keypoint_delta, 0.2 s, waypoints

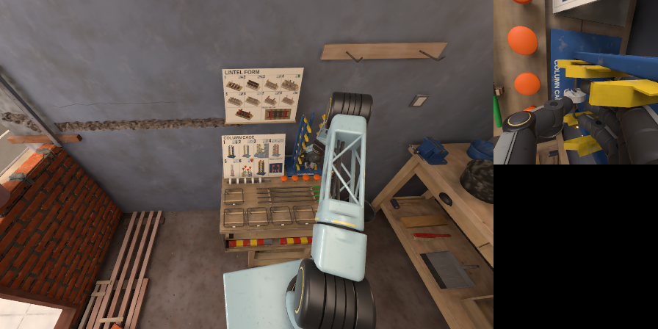R 411 951 893, -2 95 32, -5 -32 94, 17, tips 0 -16 174, 30 15 178, 0 24 178, -30 15 178. Base. Camera 1078, 0 74 68, 100 0 0

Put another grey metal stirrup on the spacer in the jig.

R503486462500498503501502495t500499500i500500500m500498499r500500500 B500500501
